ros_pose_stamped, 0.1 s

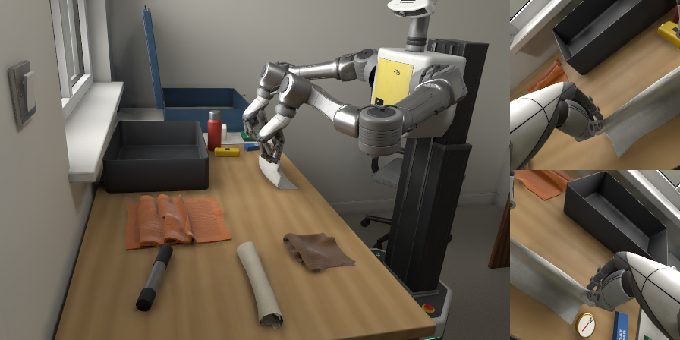R 556 -137 104, -31 0 -95, 95 -2 -31, 0, tips 18 48 132, 26 61 136, 6 58 134, -11 46 60. L 563 98 103, -32 2 -95, -95 3 32, 0, tips 18 -48 132, 26 -61 136, 7 -58 134, -11 -47 60. Base. Camera 963 1309 551, -25 -90 -36, -97 24 5
right_pose: {position: {x: 0.5556, y: -0.1375, z: 0.1040}, orientation: {x: -0.705, y: -0.691, z: 0.113, w: 0.113}}
right_gripper: {position: 0.0000}
right_thumb: {thumb_x: 0.0182, thumb_y: 0.0476, thumb_z: 0.1321}
right_index: {index_x: 0.0260, index_y: 0.0607, index_z: 0.1360}
right_middle: {middle_x: 0.0055, middle_y: 0.0579, middle_z: 0.1341}
right_ring: {ring_x: -0.0107, ring_y: 0.0464, ring_z: 0.0600}
left_pose: {position: {x: 0.5630, y: 0.0984, z: 0.1034}, orientation: {x: 0.685, y: -0.711, z: -0.118, w: 0.110}}
left_gripper: {position: 0.0000}
left_thumb: {thumb_x: 0.0182, thumb_y: -0.0476, thumb_z: 0.1320}
left_index: {index_x: 0.0258, index_y: -0.0609, index_z: 0.1355}
left_middle: {middle_x: 0.0067, middle_y: -0.0578, middle_z: 0.1343}
left_ring: {ring_x: -0.0109, ring_y: -0.0468, ring_z: 0.0604}
base: {forward: 0.0000, left: 0.0000, turn_left: 0.000}

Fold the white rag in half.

right_pose: {position: {x: 0.5654, y: -0.1390, z: 0.0941}, orientation: {x: -0.704, y: -0.690, z: 0.116, w: 0.117}}
right_thumb: {thumb_x: 0.0202, thumb_y: 0.0681, thumb_z: 0.1228}
right_index: {index_x: 0.0221, index_y: 0.0439, index_z: 0.1290}
right_middle: {middle_x: 0.0055, middle_y: 0.0475, middle_z: 0.1282}
right_ring: {ring_x: -0.0107, ring_y: 0.0460, ring_z: 0.0601}
left_pose: {position: {x: 0.5730, y: 0.0988, z: 0.0936}, orientation: {x: 0.684, y: -0.710, z: -0.125, w: 0.116}}
left_thumb: {thumb_x: 0.0202, thumb_y: -0.0681, thumb_z: 0.1228}
left_index: {index_x: 0.0225, index_y: -0.0460, index_z: 0.1294}
left_middle: {middle_x: 0.0058, middle_y: -0.0474, middle_z: 0.1290}
left_ring: {ring_x: -0.0109, ring_y: -0.0462, ring_z: 0.0598}
base: {forward: 0.0000, left: 0.0002, turn_left: 0.000}
